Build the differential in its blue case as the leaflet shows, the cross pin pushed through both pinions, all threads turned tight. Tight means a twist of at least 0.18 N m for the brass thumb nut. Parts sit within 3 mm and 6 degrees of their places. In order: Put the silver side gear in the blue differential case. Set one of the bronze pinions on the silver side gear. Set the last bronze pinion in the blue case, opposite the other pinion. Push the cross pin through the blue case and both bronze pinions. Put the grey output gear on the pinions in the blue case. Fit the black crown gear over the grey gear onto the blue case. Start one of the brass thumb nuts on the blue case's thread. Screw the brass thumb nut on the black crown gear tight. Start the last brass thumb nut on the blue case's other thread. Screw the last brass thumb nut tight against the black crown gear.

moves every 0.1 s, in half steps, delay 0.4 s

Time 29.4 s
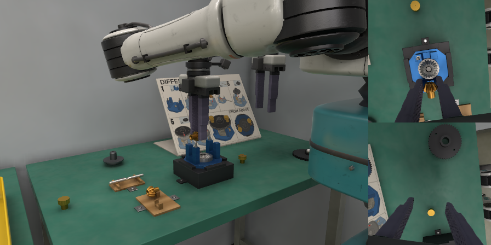C513 R564544488500600500527500404066e638470472 L508558449500600501556500417028e475499381

L499518498
L499512498
L497506499
L497504499
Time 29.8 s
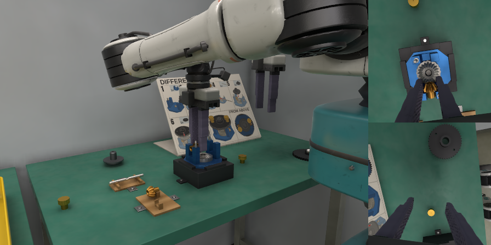C513 R564544488500600500527500404066e638470472 L508566449501600501556500417028e476503380

hold
hold
L499500498499500498510
hold
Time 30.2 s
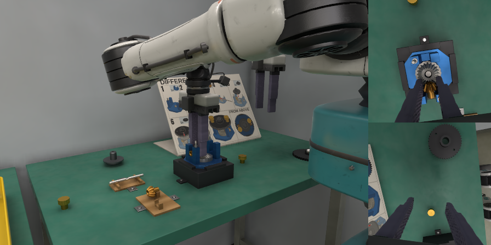C513 R564544488500600500527500404066e638470472 L508568449500600501556501417028e476504380

hold
L498500501
hold
hold
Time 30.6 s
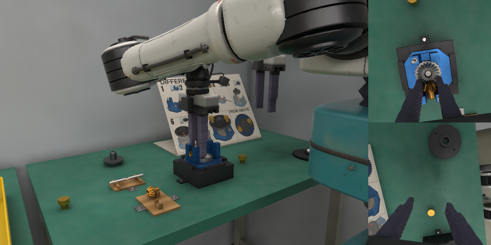C513 R564544488500600500527500404066e638470472 L508569449501600501556500417028e476504380

hold
L500492500
L503478501
L503456503
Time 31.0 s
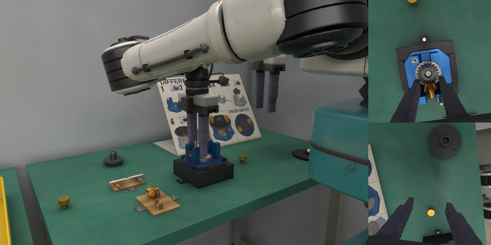C513 R564544488500600500527500404066e638470472 L508569449501600501556500417038e476504380

L503440501
L496432495
L485434484498500501504
L468452467
L453474449500500500500
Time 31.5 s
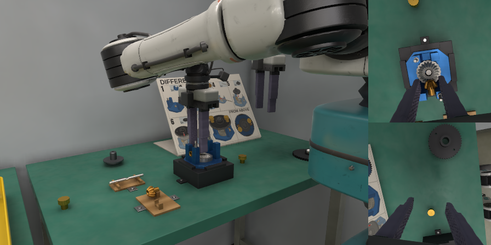C513 R564544488500600500527500404066e638470472 L508564449501600501556500417038e475502380

L440496437
L435510430
L437530434498500501500
L441546439
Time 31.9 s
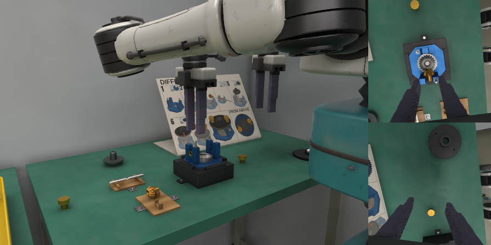C513 R565544488500600500527500404066e638470472 L505550445501600500556500417038e472496378

L443558440
L445564444
L450566448
L460564455
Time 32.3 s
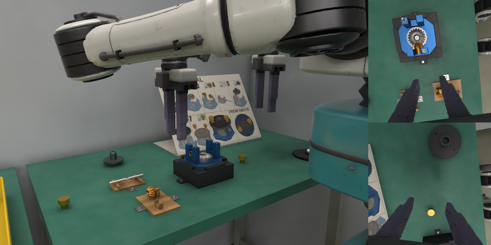C513 R564544488500600500527500404066e638470472 L491552431501600501556500417042e463497361

L472552472
L484538487499500503500
L493520494
hold
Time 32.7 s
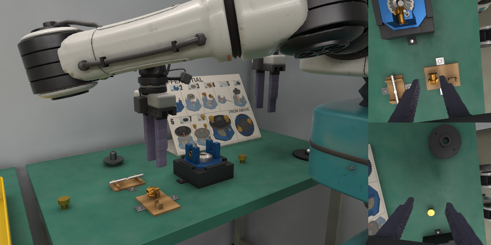C513 R564544488500600500527500404066e638470472 L480566418501600500556500417042e459501346

hold
hold
L500512500
L500522500
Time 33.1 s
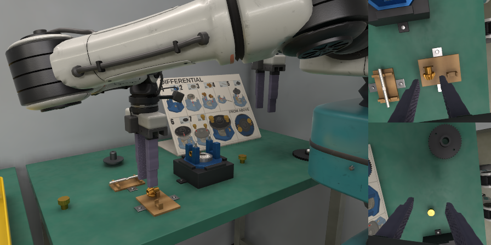C513 R564544488500600500527500404066e638470472 L476575414500600500556500417042e459504341

L502530499
L501532502
L500528500
L500518500
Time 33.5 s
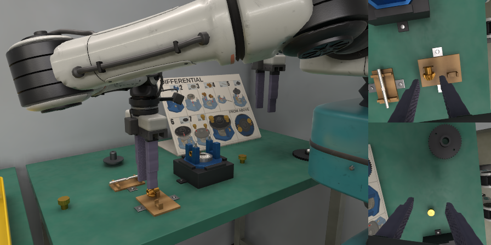C513 R564544488500600500527500404066e638470472 L476576414500600500556500417042e459504341

L500508500
hold
L500500500
L500500500500500500460
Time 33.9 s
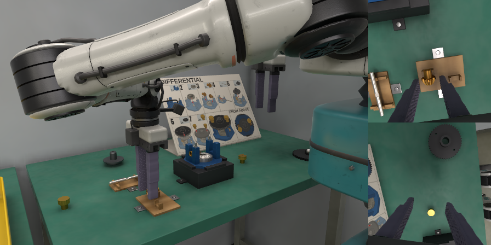C513 R564544488500600500527500404066e638470472 L476582414500600500556500417042e459507341

L500500500500500500460
L500500500500500500460
hold
L500500500500500500464
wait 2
